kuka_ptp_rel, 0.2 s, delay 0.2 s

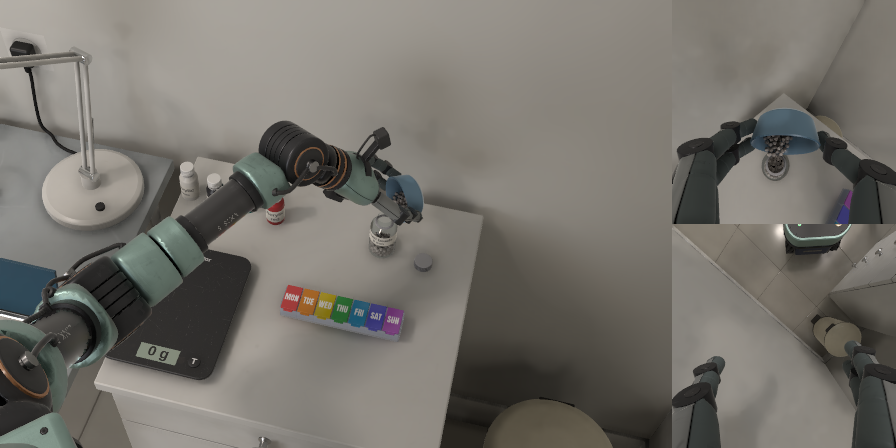R joints 57 0 58 0 -115 -90, 656 -236 207, 0 0 -100, 0 100 0, 126, tips 0 -75 146, 12 74 147, -12 74 147. L joints 26 36 71 -131 57 -109, 686 477 130, 71 -10 -70, -9 -99 6, 62, tips 0 42 145, 12 -36 147, -12 -38 146. Torso joints 719. Camera 146 -190 1175, 33 51 -80, 86 -51 2

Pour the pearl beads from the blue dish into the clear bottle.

L: PTP_REL {A1 -1.94, A2 0.52, A3 1.48, A4 -2.12, A5 -3.39, A6 17.02}
L: GRIP(47.0)
